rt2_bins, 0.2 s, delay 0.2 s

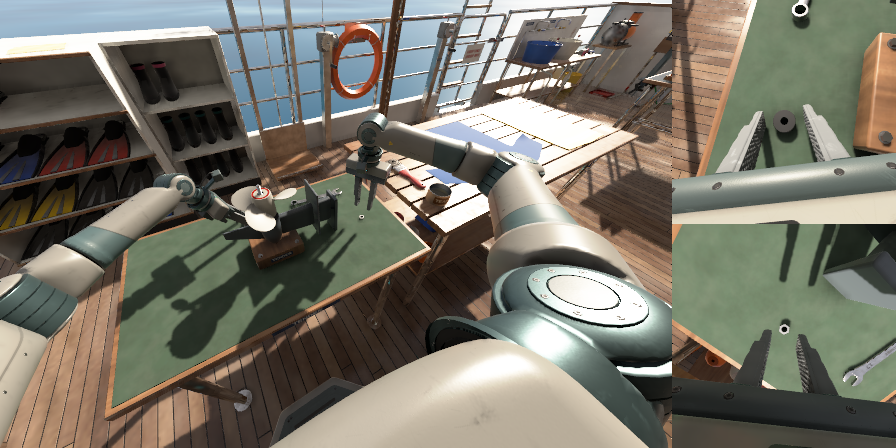R 583 -413 75, 0 1 -100, 86 50 0, 36. L 769 -41 21, 16 -51 -85, -95 -31 0, 55. Base. Camera 125 -41 599, 59 -34 -73, -50 -87 0

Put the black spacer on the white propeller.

0 128 128 128 128 128 128 183 128 128 128 128 128 128 212 128 128 128
